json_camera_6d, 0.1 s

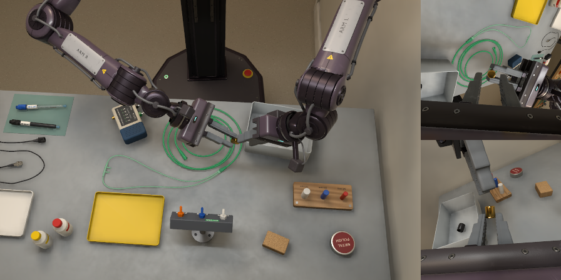R 48 -2 1105, 87 43 25, -38 90 -22, 15. L 91 0 1063, -62 20 76, -78 -19 -59, 28. Camera 1950, -2 -42 -91
{"right": {"position": [0.048, -0.002, 1.105], "rotation": [0.316, -0.095, -0.944, -0.379, 0.900, -0.217], "gripper": 0.015}, "left": {"position": [0.091, 0.000, 1.063], "rotation": [-0.025, 0.962, -0.271, -0.783, -0.187, -0.593], "gripper": 0.028}}

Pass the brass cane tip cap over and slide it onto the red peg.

{"right": {"position": [0.049, -0.003, 1.105], "rotation": [0.317, -0.093, -0.944, -0.379, 0.900, -0.216], "gripper": 0.000}, "left": {"position": [0.088, 0.000, 1.067], "rotation": [-0.022, 0.962, -0.271, -0.783, -0.186, -0.594], "gripper": 0.028}}
